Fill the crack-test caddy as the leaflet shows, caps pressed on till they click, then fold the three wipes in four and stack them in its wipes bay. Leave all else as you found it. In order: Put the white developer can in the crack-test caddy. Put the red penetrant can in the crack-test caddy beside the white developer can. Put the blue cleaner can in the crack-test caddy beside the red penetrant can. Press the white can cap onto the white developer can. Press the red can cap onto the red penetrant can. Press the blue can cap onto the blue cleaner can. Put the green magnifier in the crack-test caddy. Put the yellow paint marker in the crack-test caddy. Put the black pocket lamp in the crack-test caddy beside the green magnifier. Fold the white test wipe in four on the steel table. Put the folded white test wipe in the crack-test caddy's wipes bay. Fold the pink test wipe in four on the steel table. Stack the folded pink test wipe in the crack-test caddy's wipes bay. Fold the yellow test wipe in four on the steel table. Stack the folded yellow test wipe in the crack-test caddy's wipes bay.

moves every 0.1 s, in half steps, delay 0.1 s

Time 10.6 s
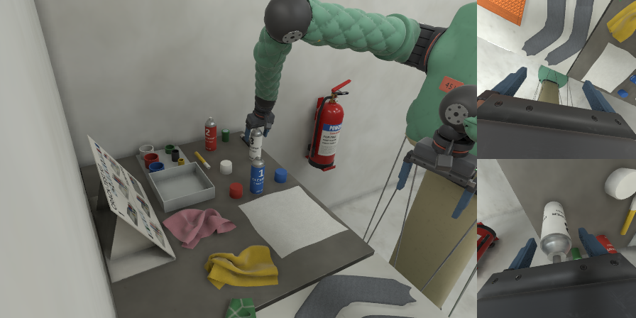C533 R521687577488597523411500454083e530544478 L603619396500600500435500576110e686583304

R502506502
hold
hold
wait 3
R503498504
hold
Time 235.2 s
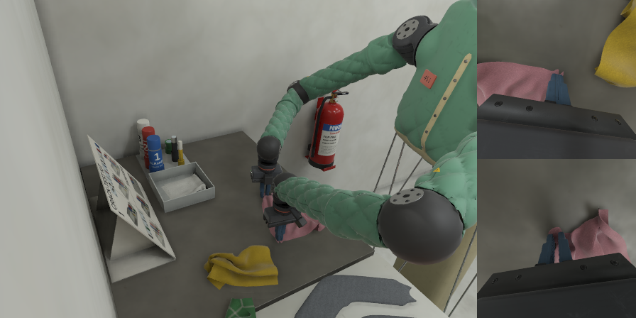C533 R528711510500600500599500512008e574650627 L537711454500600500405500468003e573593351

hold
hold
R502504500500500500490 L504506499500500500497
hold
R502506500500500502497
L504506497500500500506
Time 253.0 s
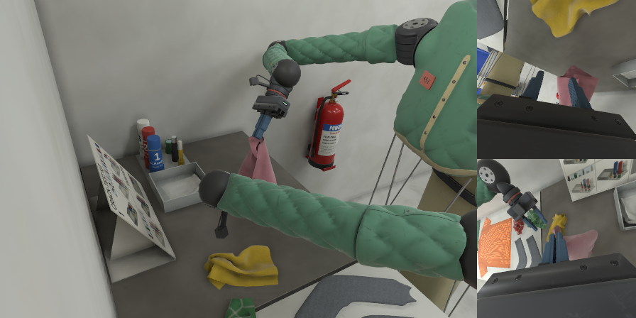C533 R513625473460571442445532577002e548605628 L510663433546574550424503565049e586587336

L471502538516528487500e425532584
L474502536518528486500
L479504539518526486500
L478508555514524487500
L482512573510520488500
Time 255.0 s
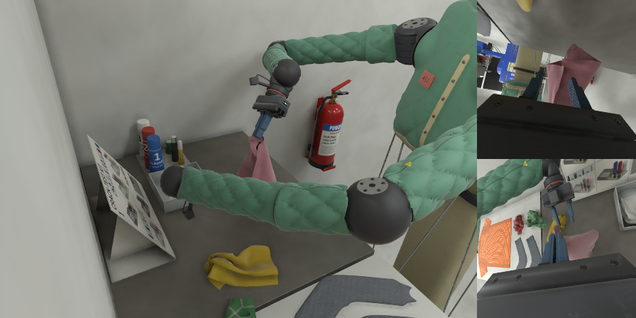C533 R514625473460571442445532577002e548605629 L500667456573553543449500586049e563599367

hold
hold
hold
hold
hold
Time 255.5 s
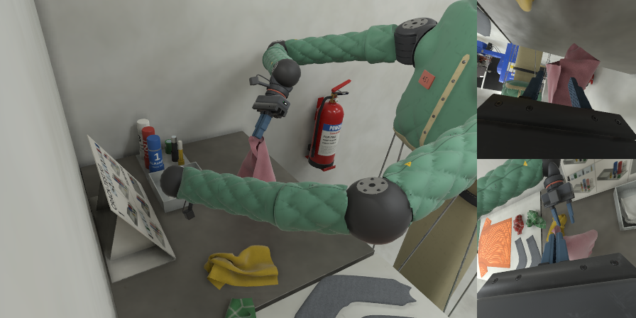C533 R513625473460571442445532577002e548605629 L500667456573553543449500586049e563599367

hold
hold
hold
L513500504500500500496
L524504509500500500486
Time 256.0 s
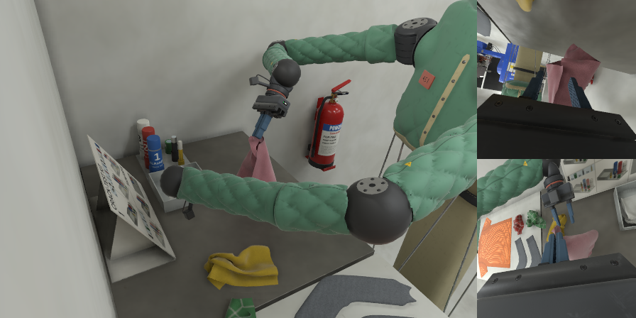C533 R513625473460571442445532577002e548605629 L501667456573553543449500586049e564599366

L536508517
L543512522
L543514522
L541514520
L536512519e501510506
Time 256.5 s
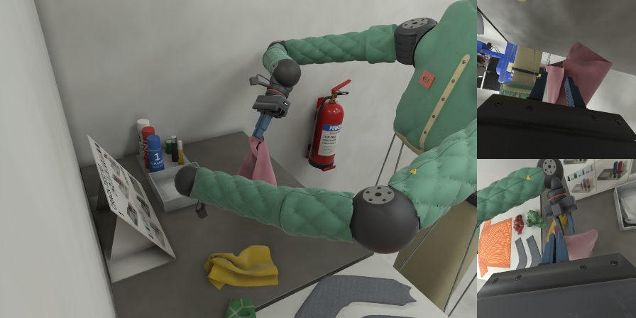C533 R514625473460571442445532577002e548605629 L511671462573553543449500586035e566602363

L536514519
L529510515
L524510509
hold
hold
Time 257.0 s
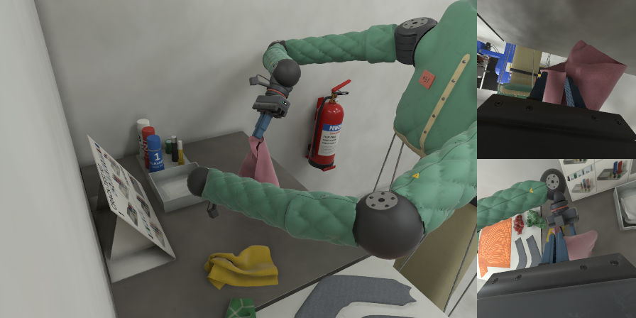C533 R513625473460571442445532577002e548605629 L517674465573553543449500586035e568603362

hold
hold
hold
L504496499
L504496497
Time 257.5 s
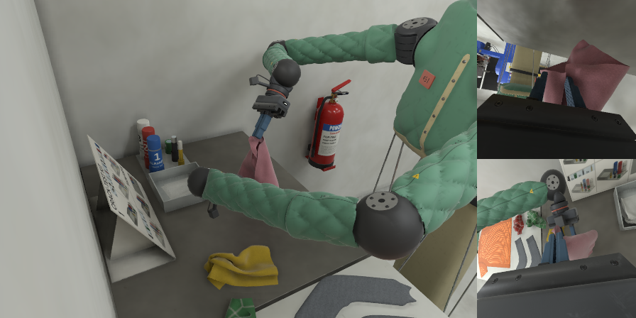C533 R513625473460571442445532577002e548605629 L517674465573553543449500586035e568603362

hold
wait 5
L504498499500500500465
hold
hold
hold
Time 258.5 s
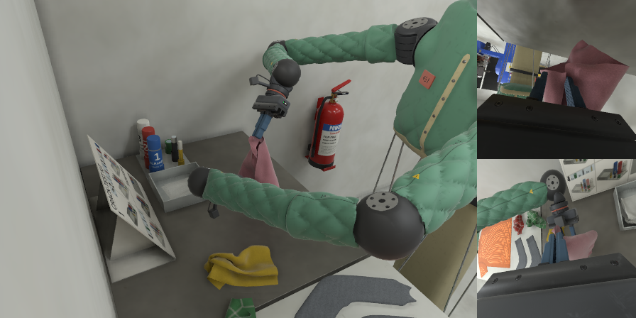C533 R513625473460571442445532577002e548605629 L517674465573553543449500586018e568603362

hold
hold
hold
hold
hold
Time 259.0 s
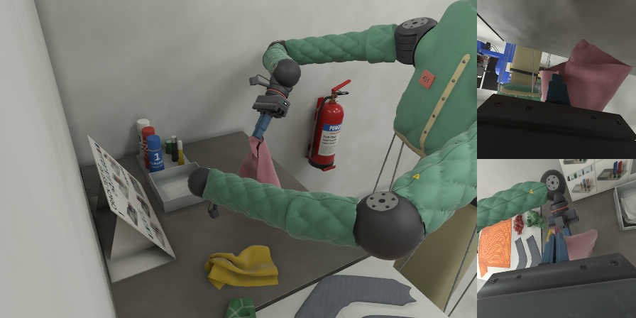C533 R513625473460571442445532577002e548605629 L517674465573553543449500586000e568603362

hold
hold
hold
hold
hold
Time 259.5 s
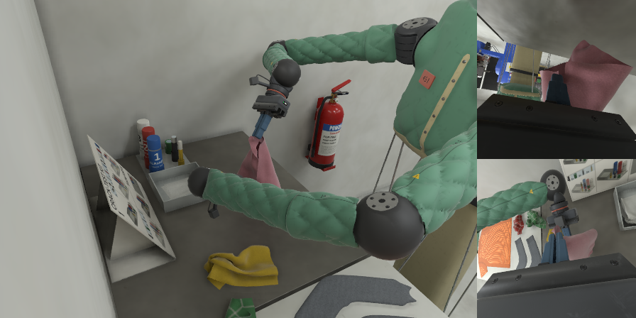C533 R513625473460571442445532577002e548605629 L517674465573553543449500586000e568603362

hold
hold
L497494496500500502510
L489492494500500502524
L482492491
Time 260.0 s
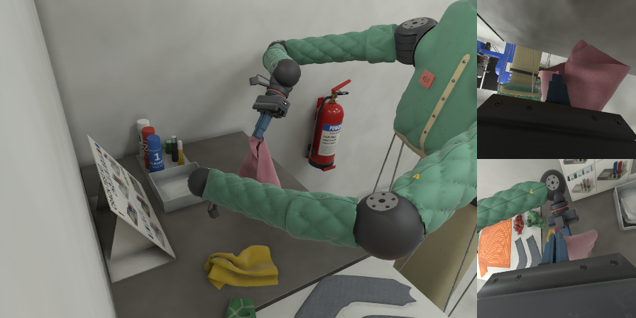C533 R513625473460571442445532577002e548605629 L516673465573553543449500586015e567603362

L480492492500500500519
L483492497
L488494500500500500509
L494496501
L496496499
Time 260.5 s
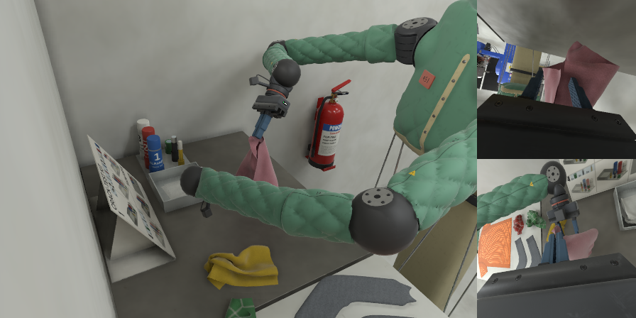C533 R513625473460571442445532577002e548605629 L511672464573553543449500586052e566603365

hold
hold
hold
hold
L502498500
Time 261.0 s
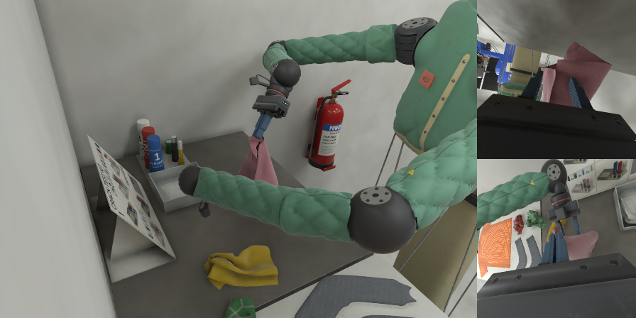C533 R514625473460571442445532577002e548605629 L511672464573553543449500586052e566603365

hold
hold
hold
hold
hold
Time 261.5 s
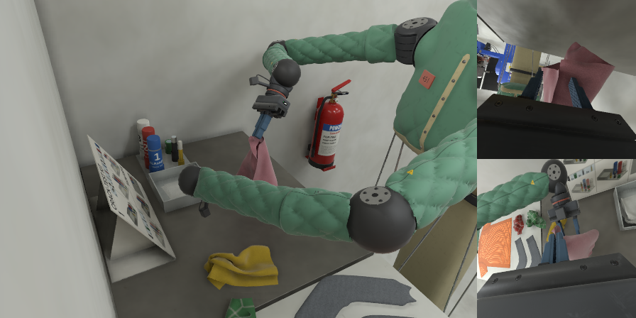C533 R513625473460571442445532577002e548605629 L511672464573553543449500586052e565603365

hold
L508498500
L513500502500500500496
L517504505
L522506506500500500493
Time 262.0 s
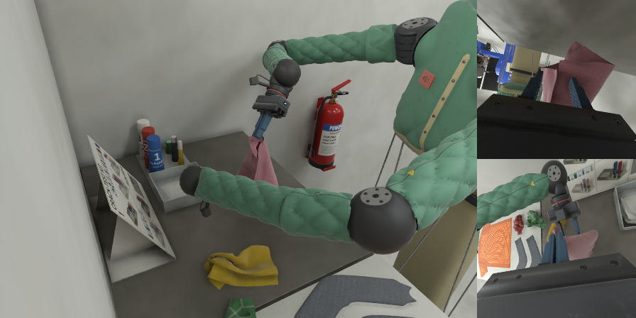C533 R513625473460571442445532577002e548605629 L512673465573553543449500586052e566603364

L524508506
L522506506e498508509
L519504504e494506511
L515502503
hold
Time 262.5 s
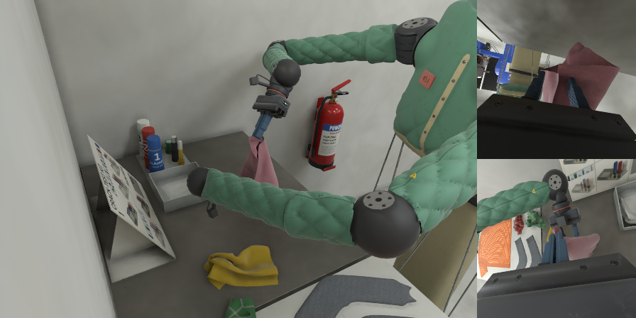C533 R514625473460571442445532577002e548605629 L517675467573553543449500586045e567604363

hold
hold
hold
L504498499
hold
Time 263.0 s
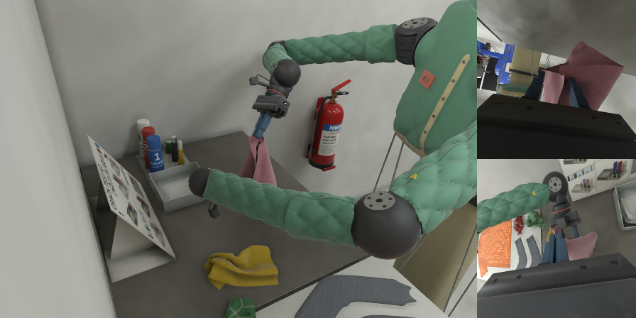C533 R513625473460571442445532577002e548605629 L517675467573553543449500586045e567604363

hold
hold
hold
hold
hold
